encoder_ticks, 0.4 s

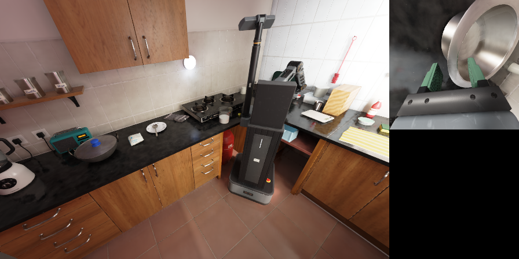R joints 30 50 85 27 62 -44, 520 -179 944, 2 46 -89, 4 89 46, 55. Torso joints 581. Base. Camera -1222 59 1583, 73 40 -55, 44 -90 -7
2390,2613,3012,2357,2753,1548,55,581,0,0,2048

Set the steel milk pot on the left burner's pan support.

2378,2633,3026,2371,2718,1538,55,581,0,0,2048
